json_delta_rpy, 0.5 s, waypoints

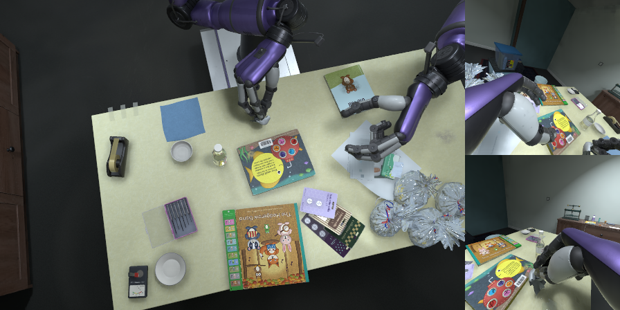R 597 -163 132, 59 -5 -80, 25 -94 24, 0, tips 27 70 218, 41 86 219, 11 90 221, -18 75 98, -39 73 89. L 758 94 223, -15 -83 -53, -98 17 0, 95, tips 27 -22 217, 41 -143 220, 11 -143 219, -17 -70 115, -37 -68 104. Camera 985 -352 1157, -24 6 -97, 22 98 0

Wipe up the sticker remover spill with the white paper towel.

{"right": {"position": {"x": -0.1, "y": 0.0, "z": 0.0}, "thumb": {"thumb_x": 1.0, "thumb_y": 19.0, "thumb_z": -7.0}, "index": {"index_x": -2.2, "index_y": -6.7, "index_z": -2.7}, "middle": {"middle_x": -1.1, "middle_y": -10.9, "middle_z": -5.1}, "ring": {"ring_x": -0.6, "ring_y": -0.2, "ring_z": -0.1}, "little": {"little_x": 1.0, "little_y": 0.5, "little_z": 0.2}}, "left": {"rotation": {"roll": 0.0, "pitch": 0.0, "yaw": 0.1}, "thumb": {"thumb_x": 0.1, "thumb_y": 0.2, "thumb_z": 0.0}, "index": {"index_x": 0.0, "index_y": -0.2, "index_z": 0.0}, "middle": {"middle_x": 0.0, "middle_y": -0.1, "middle_z": 0.0}, "ring": {"ring_x": -0.1, "ring_y": 0.0, "ring_z": -0.5}, "little": {"little_x": 0.3, "little_y": 0.7, "little_z": 0.1}}}
